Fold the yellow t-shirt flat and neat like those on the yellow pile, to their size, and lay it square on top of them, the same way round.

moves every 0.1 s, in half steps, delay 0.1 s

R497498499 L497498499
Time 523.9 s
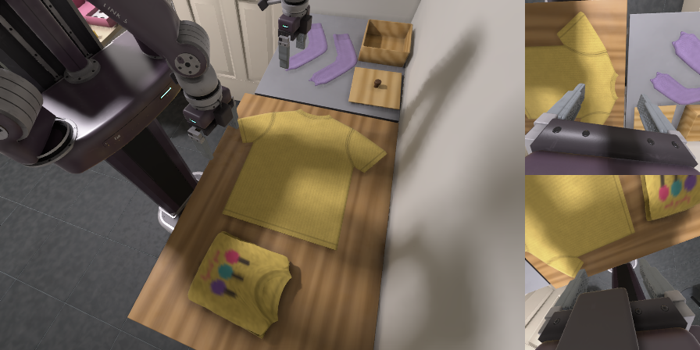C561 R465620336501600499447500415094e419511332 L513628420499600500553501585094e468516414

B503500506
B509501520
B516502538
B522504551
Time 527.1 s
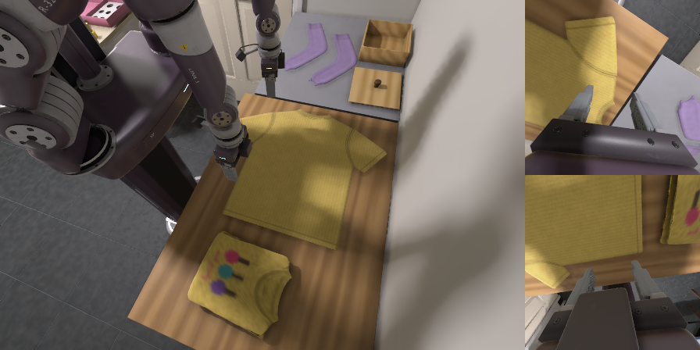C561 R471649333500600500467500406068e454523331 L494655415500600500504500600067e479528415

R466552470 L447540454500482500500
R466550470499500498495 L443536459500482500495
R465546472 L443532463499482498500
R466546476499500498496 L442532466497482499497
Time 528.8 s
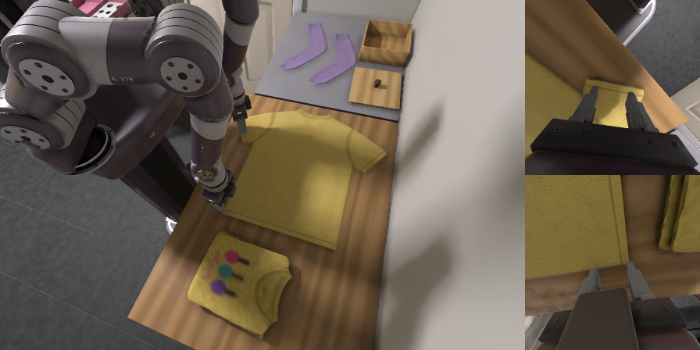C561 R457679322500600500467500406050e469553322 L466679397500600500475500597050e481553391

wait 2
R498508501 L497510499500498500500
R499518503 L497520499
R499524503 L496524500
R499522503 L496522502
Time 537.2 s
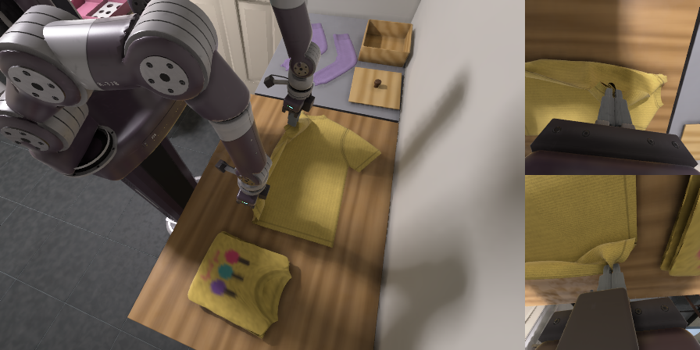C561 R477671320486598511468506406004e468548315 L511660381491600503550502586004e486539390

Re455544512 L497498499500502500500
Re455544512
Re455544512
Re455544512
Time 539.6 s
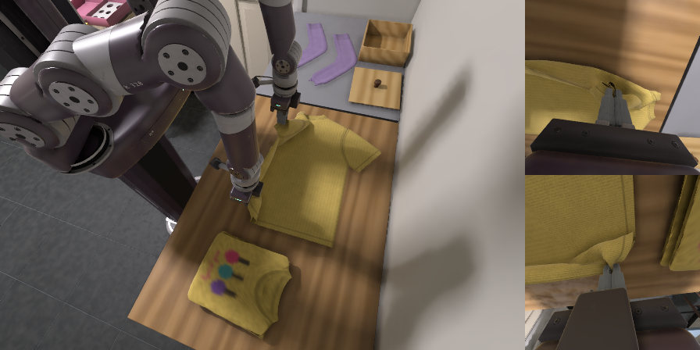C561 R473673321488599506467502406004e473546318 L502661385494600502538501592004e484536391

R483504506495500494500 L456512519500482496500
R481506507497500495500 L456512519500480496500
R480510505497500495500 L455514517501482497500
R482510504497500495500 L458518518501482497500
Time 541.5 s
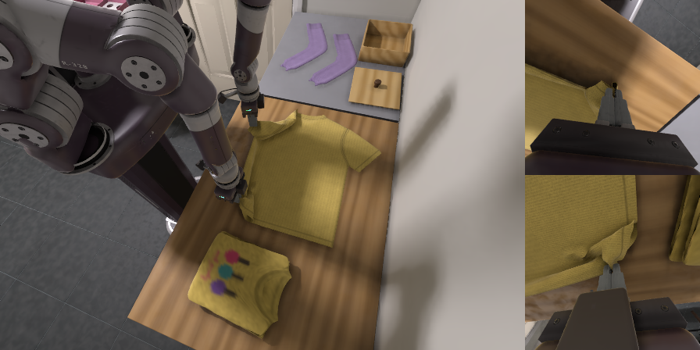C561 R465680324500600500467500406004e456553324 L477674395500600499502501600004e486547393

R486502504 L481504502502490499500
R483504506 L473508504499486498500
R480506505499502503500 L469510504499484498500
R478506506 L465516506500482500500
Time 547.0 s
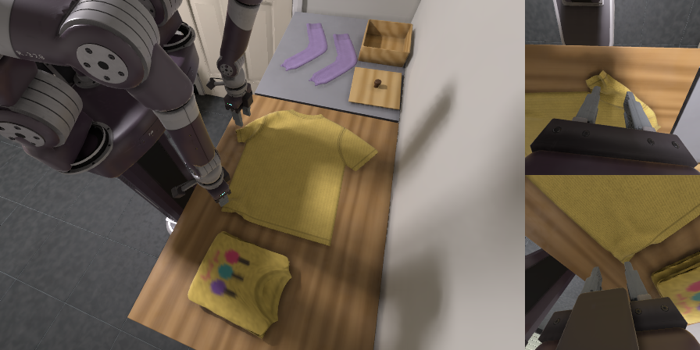C561 R453673323494600506564509423043e449547321 L468672399500600500548500588043e484546394

R502502508506478499500
R503504505507478497500
R507504501506478493500
R508504498503478492500
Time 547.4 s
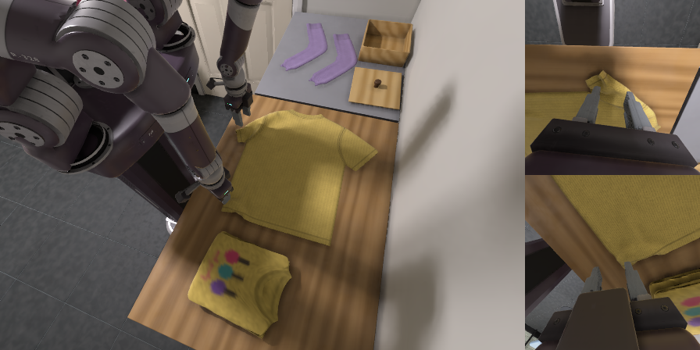C561 R454674325494599509575511435043e447548320 L468672399500600500548500588043e484546394

R507504497499478494500
R508504494497478493500
R509506491497480493500
R507506488495482494500
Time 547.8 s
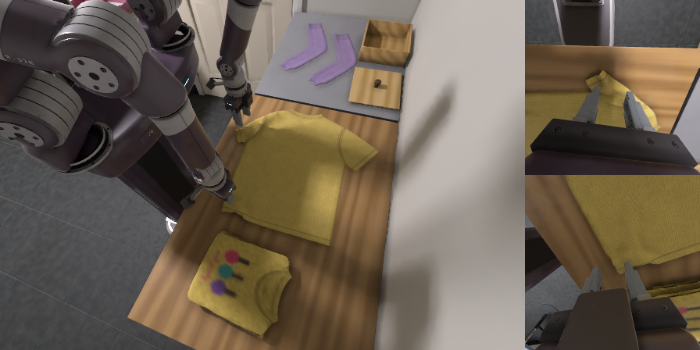C561 R456675324498600508585506448043e444550320 L468672399500600500548500588043e484546394

R504504485494482496500
R502502486494484496500
R502504486494486496500
R500504487495488498500e626498491
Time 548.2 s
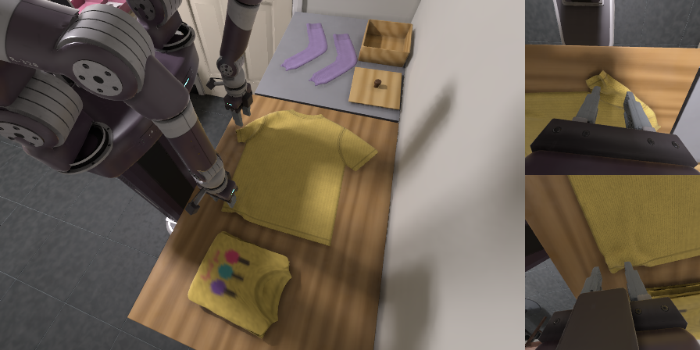C561 R458676320500600503592501461043e446551319 L468672399500600500548500588043e484546394

R498502487495490498500
R498500487493488499500e625496492
R498500492e621496494
R499500498e603500493
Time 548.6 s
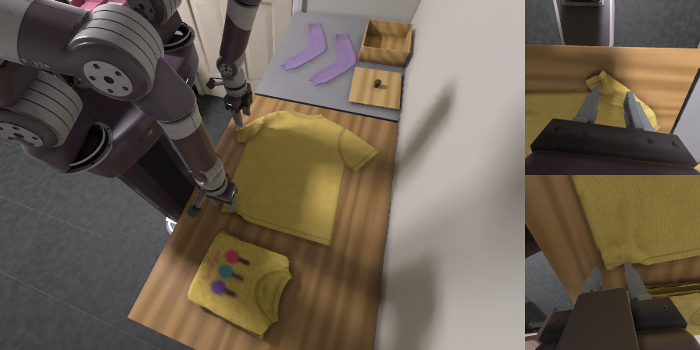C561 R458677318500600499594500465043e450550319 L468672399500600500548500588043e484546394

Re594500493
R497500499502496499500e593500491
R497500499e593500491
Re593500491
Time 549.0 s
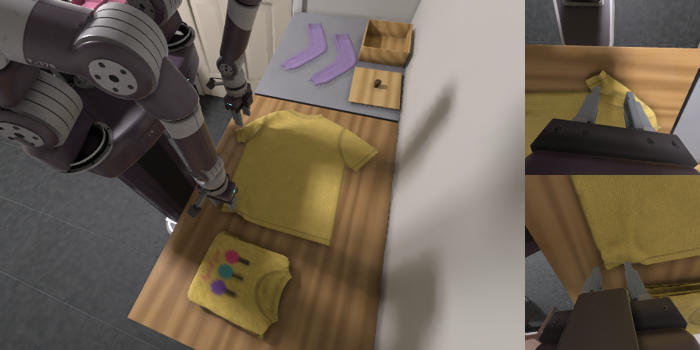C561 R458677318500600499594500465043e450550319 L468671399500600500548500588043e484546394

Re593500491
Re593500491
Re593500491
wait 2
R497500499502496499489 L495502498500510500500
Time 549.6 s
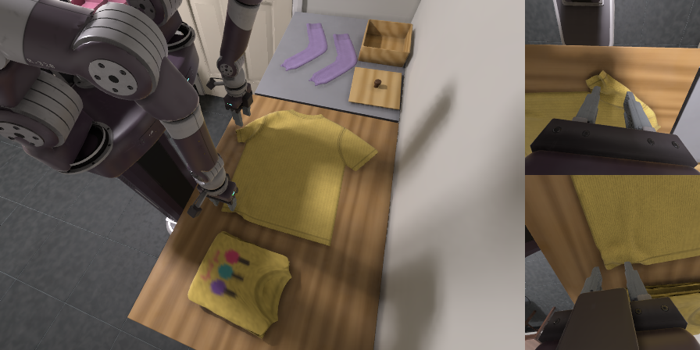C561 R458677318500600500594500466043e449551319 L468672399500600500548500588043e484546394

R496500502 L496504497500520500497
R498500501499498498500 L496506495500528500500
L496506495499532498500
L495508494499534498500
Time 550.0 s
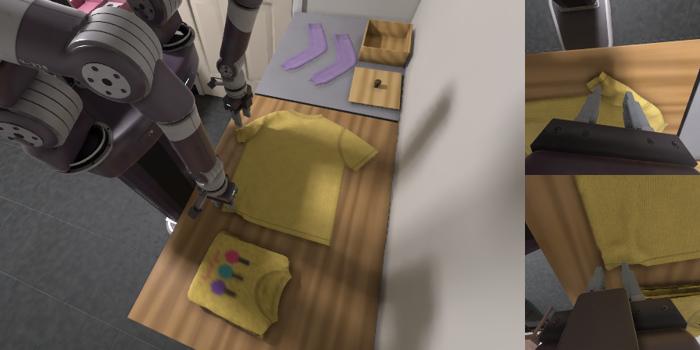C561 R458677318500600500595500468032e448551319 L467673398500600500559500581040e484547393

L493510494500536500500
L493510494502538499500
L493508494502538499497
L495508494500536500500
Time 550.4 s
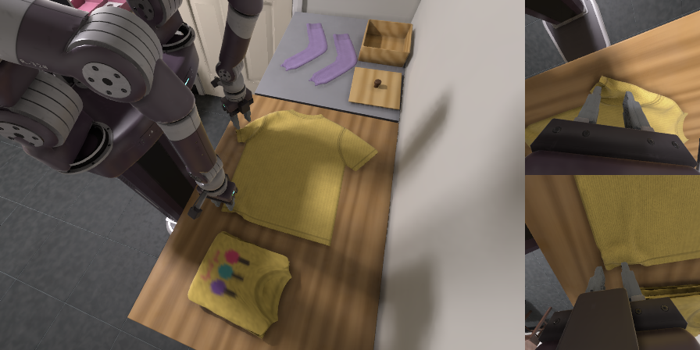C561 R458677318501600500595499468032e448551319 L467675397500600500579500562040e484550390

L496508495500534500500
L496506495500528500500
L496504497500522500500
L497502499500512500500
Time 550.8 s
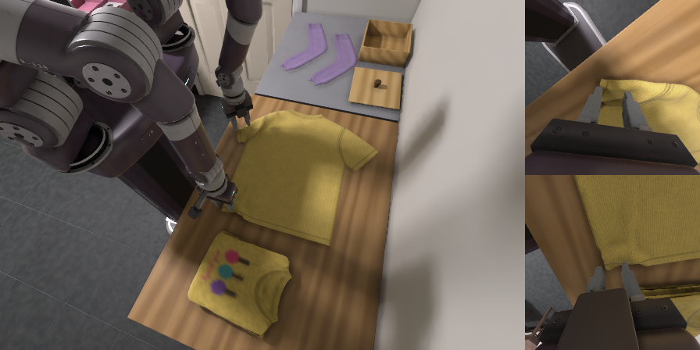C561 R458677318501600500595499468032e448551319 L466677396500600500592500538037e484552388

L497500499
hold
hold
R498506501 L498506501
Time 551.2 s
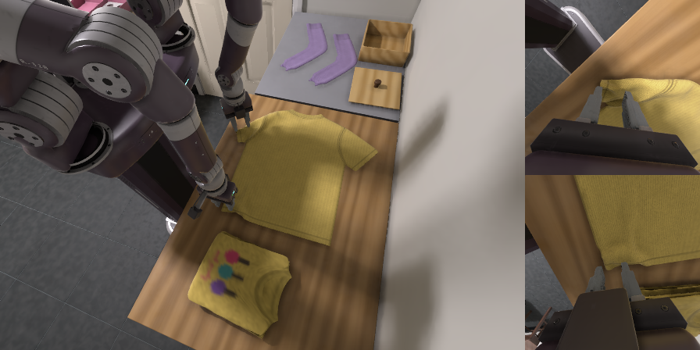C561 R458677318501600500595499468032e448551319 L466677395500600500594500535037e484552388

R498516501 L498516501
R499520503 L498522501
R501522502501502502500 L500524500
R501520502 L498522501
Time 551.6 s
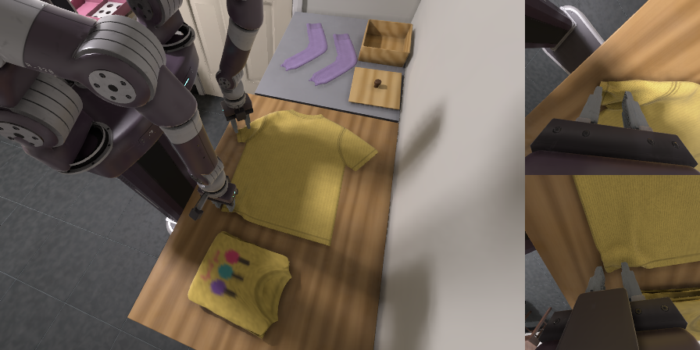C561 R458680318500600500595500468032e448554319 L466680396500600500594500535037e484556388

R501516502 L498518501
R498508501 L498510501
hold
hold
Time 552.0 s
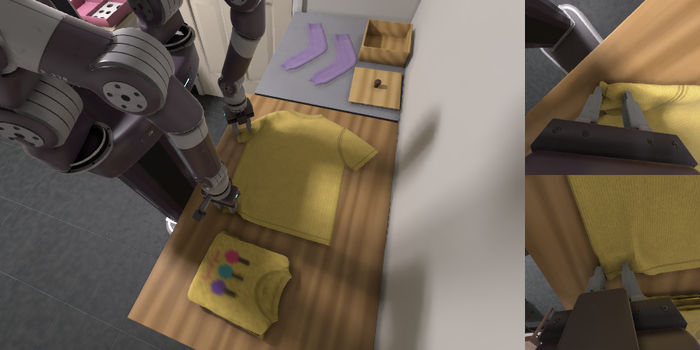C561 R458684319499600500595501468032e449558319 L466684396500600500594500535037e485560388

hold
R500500500
R498502501 L500500500
R498502501 L498502501
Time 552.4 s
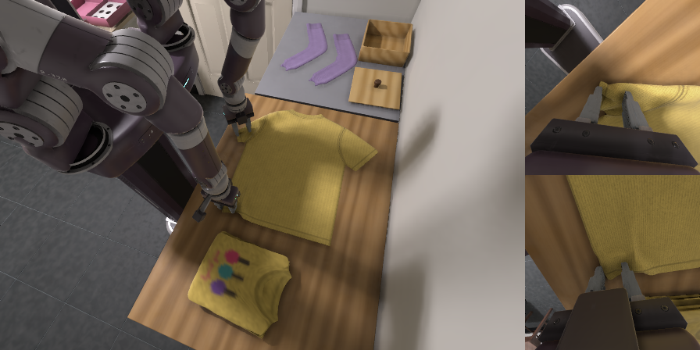C561 R458684319500600500595501468032e449558319 L466684396500600500594500535037e485560388

R498502501 L498504501
R498502501 L498504501
R498504501 L498504501
R498504501 L497504499
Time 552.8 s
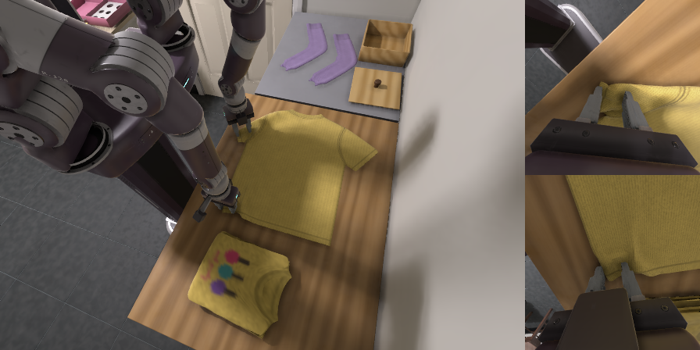C561 R458685319500600500595501468032e449559319 L466685396500600500594500535037e485561388

R497504499
R497502499500500500495 L498502501499500498495
R500502500 L501504502
R502502499500500500494 L503502501500500500495
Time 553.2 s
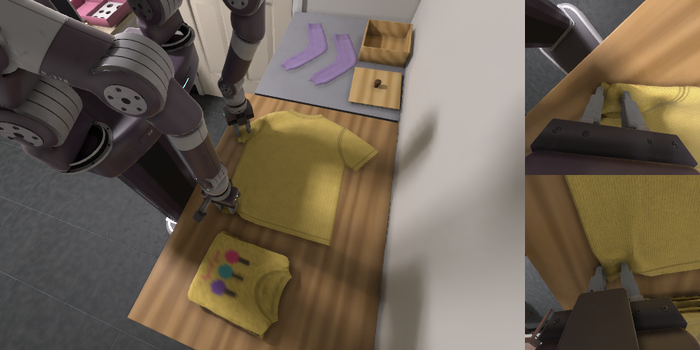C561 R458685319500600500595500468027e449559319 L466686396500600500594500535032e485562388

R502502499 L505502502
R500504500500500500495 L505502502500500500494
R502504499 L505502502
R502502499501500502496 L504504503502500499494
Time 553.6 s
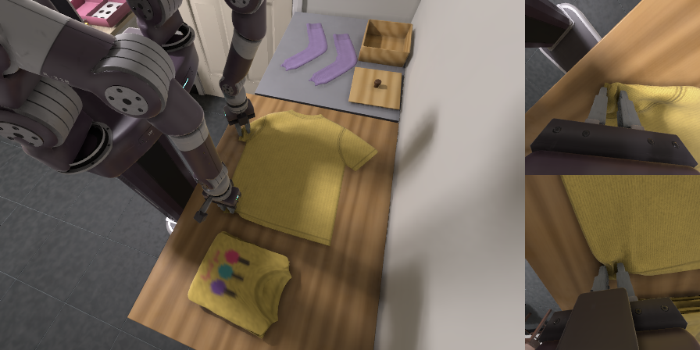C561 R459685318501600500595500467018e449559319 L467686396500600500593500535022e486562389

R502502499 L505502502
R502504499500500500495 L504502500500500500494
R502504499500500500500 L505504502
R502502499500500500497 L505504502499500498496
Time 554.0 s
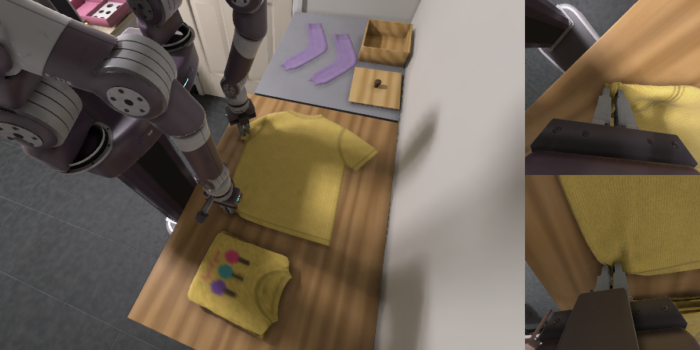C561 R460685318500600500595500467009e450559319 L467686396500600500593500535012e486561389

R504502498 L505502502
R502502499501500502495 L505502502
R502504499 L505504502
R502504499 L507504501
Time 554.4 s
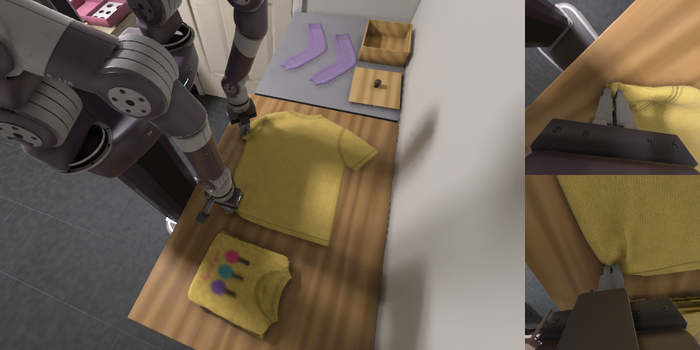C561 R460685318500600501594500467002e451559318 L468686397500600500593500535009e487561390

R502502499
L504502500
hold
hold
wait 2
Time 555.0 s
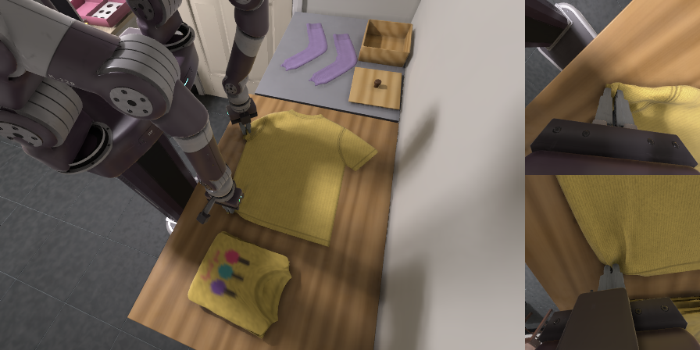C561 R461685318500600501594500467002e452559318 L469686397500600500593500536008e487561391

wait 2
Le511508495
Le518510491
R499502498 L500500500501504502500
R499496498501500502500 L500490500501508502500
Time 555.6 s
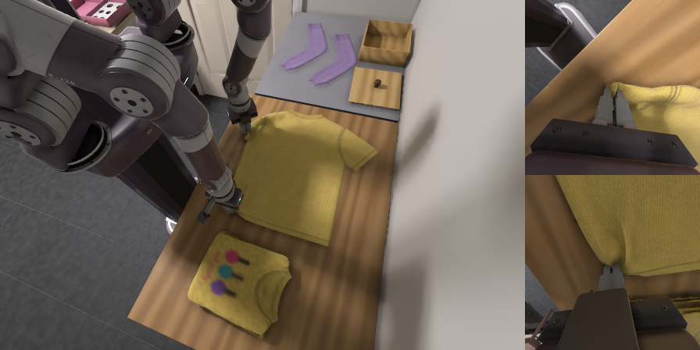C561 R461685318500600501594500467002e451559318 L469686397500600500594500534008e489562390

R499492498504500503500 L502482499502512504500
R499490498504500505500 L504476498502516504500
R501486497507500506500 L507474497502520504500
R502486499508500507500 L511474495503524505500
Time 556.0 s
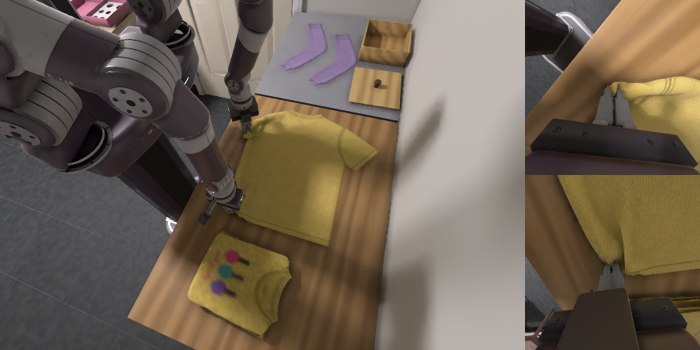C561 R461683317496600504594505467002e452557316 L470681397497600501597502523008e489556390

R506486499510500506500 L516474492502526508500
R508488498511500508500 L523474492502526508500
R512488497511498508500 L528476489501526506500
R511488495509498509500 L533478486501526506500
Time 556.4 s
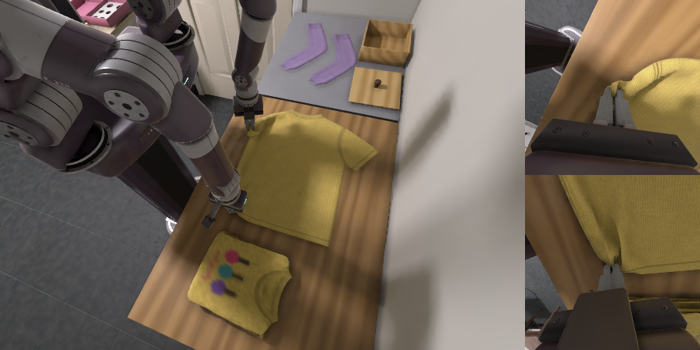C561 R463681317491599511594512468002e454556313 L475676395492600503600508504008e489549389

R513488494509500509500 L537480485500526509500
R515490495510500506500 L540484486500526509500
R515492495510498506500 L541486485499528507500
R515494495511498508500 L545488483499528507500
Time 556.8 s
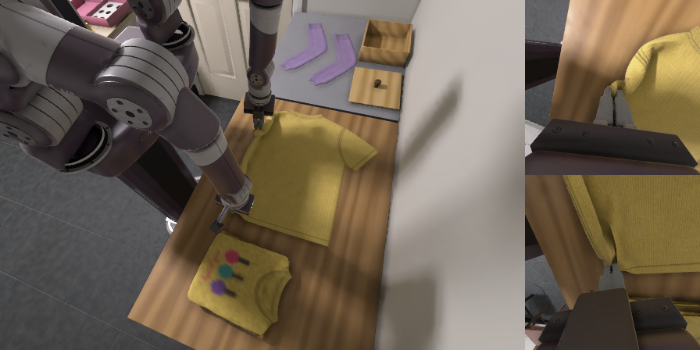C561 R466679315486598517593519470002e456556310 L483673392487599504598513487007e490546389

R517496494511500508500 L547492482499526507500
R517496494510498506500 L547494482499526507500
R517496494510498506500 L545496483499526507500
R515496495508498507500 L543498484497524508500
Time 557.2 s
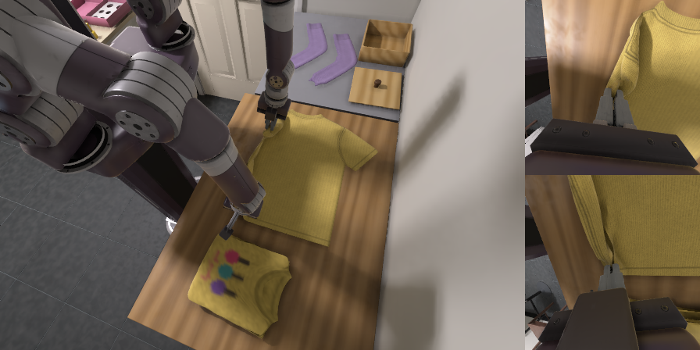C561 R470678314479595523592527473002e458558307 L493671388483598506593518467007e492545388

R514498496508498507500 L538500486497520508500
R510498498507498506500 L532502487498518505500
R505500497506500504500 L521502492499514503500
L507500497
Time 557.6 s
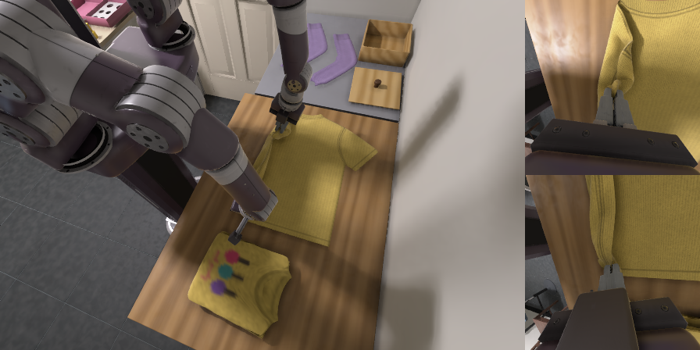C561 R473678313474592528591533476002e461561305 L501672385478597508586523453007e494548387

R497498499500500500500
R498498501
hold
hold
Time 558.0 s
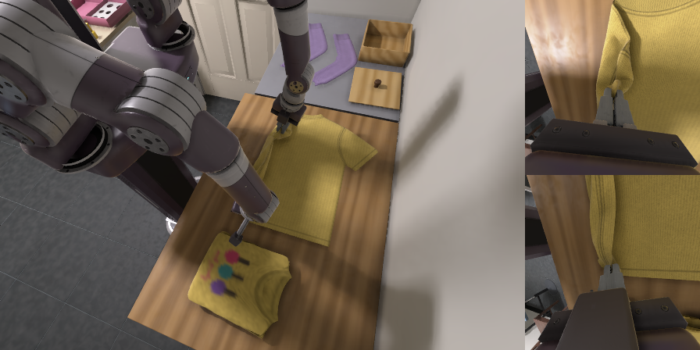C561 R473678313474592529591533476002e461562304 L502672385478597508585523452007e495549387

hold
L500500500500502500500
R502498499504500503500 L506502499499506503500
R504498498507498506500 L514504498499512507500
R507500497508498507500 L521508499498516510500
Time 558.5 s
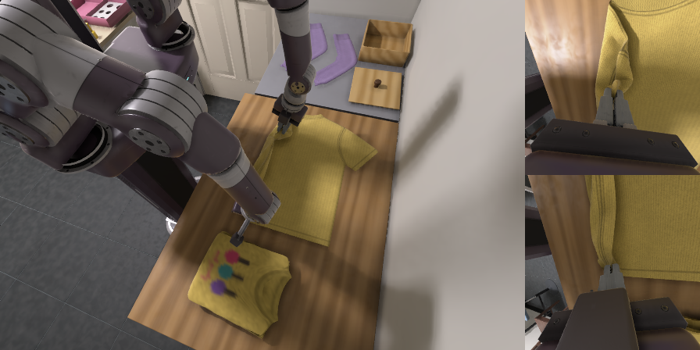C561 R474678313473591530591535476002e461562304 L503673385477597508583524449007e495549387

R507504497511498508500 L521512499498518510500
R507504497511498510500 L521514499496520511500
R507504497513496509500 L520514500496522511500
R507504497512496507500 L517516499496522511500
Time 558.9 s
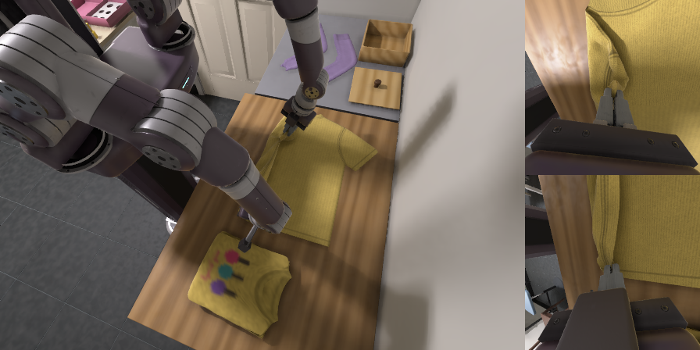C561 R476679312466587536588543481002e463567301 L508676385470595510573529438007e498555387

R505506497511496508500 L515518499497520508500
R503506496510498506500 L512516501497516508500
R503506496507498506500 L507514501496512506500
L503508501497508504500
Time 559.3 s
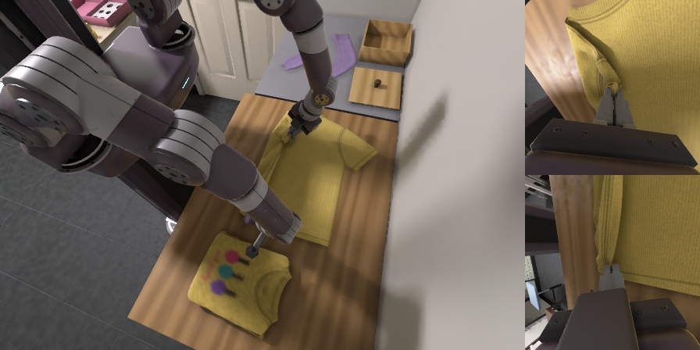C561 R477680311460581542586549487002e465574299 L511679385465593512561532428007e500562387

hold
hold
hold
hold
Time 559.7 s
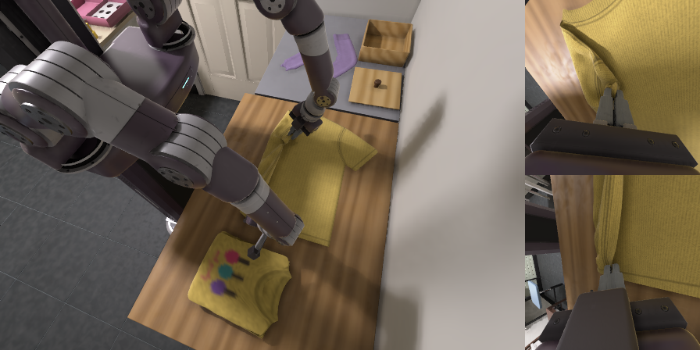C561 R477681311459581542586550487002e465576299 L512680385464593512559532426007e501564387

R498498501503500501515 L498498501500500500513
R500496500503500501530 L500496500500500500532
R502492499500500500500 L503494496
R505488497499500498510 L505492491500500500510
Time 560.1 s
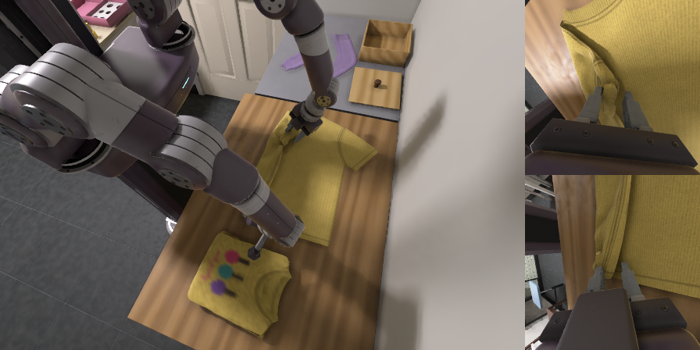C561 R477680311459580543585551488032e465577298 L512680385464593512559532426039e501564387

R511486495 L508490485
R514486493 L515488480499500498500
R517484494497502493500 L521490474498500490500
R519480493492506484500 L526490470495498480500
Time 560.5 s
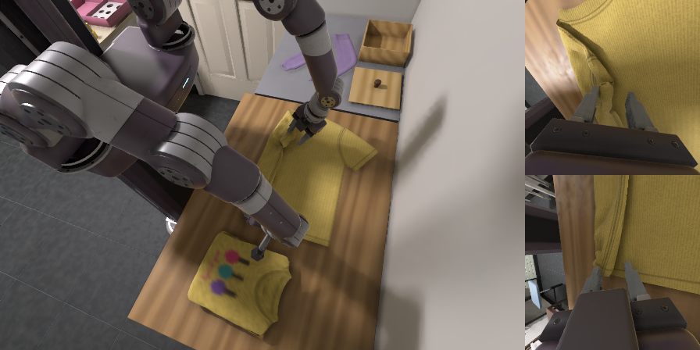C561 R480678309460581543586549487042e466575298 L515678381465593512559532426049e501564386

R517474494490508478500 L526484470492496475500
R514468496491508476500 L527476472492492473500
R510466498492508475500 L522464476492490473500
R506464499492508475500 L521450479492486473500
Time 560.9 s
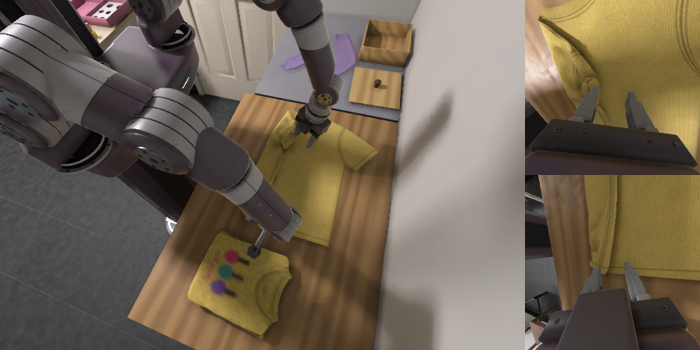C561 R484671308479590539593531479042e462561299 L522673374485599505568514428049e497555384

R502464499491510476500 L516442483492482475500
R498468501492508477500 L510444489492480479500
R496480502494504487500 L505466496496488486500
R498492501498502496500 L502488499
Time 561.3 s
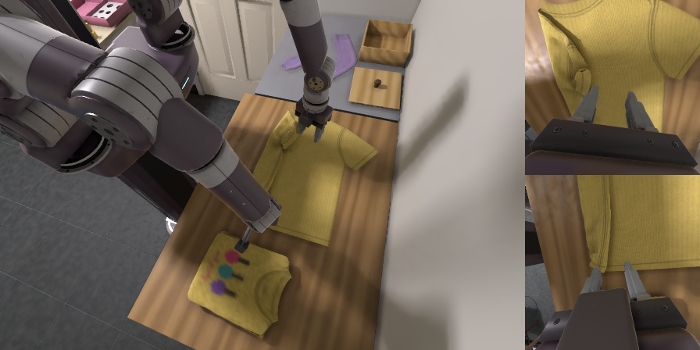C561 R484665308495594534595515472042e456551300 L524663372501600500577500437049e493544384

hold
R500500500500500500500
hold
hold
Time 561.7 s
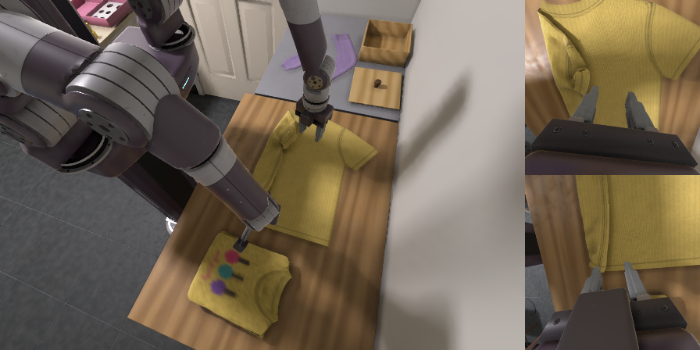C561 R485665308495594534595515472042e456551300 L525663371500600500577500437049e493544384

hold
hold
R495500503500502496500 L493498503500500500497
R488500503498504490497 L486500509
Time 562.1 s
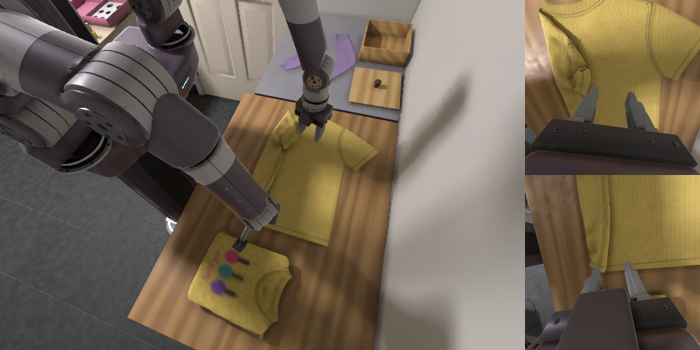C561 R485665308496594534595515472042e456551300 L525663372500600500577500436049e493544384

R482498504496506486500 L481500511500500500497
R480498505495506485496 L481500511499500498495
R480498505493506486500 L479500512
R480498505493506486497 L478502515500502500497
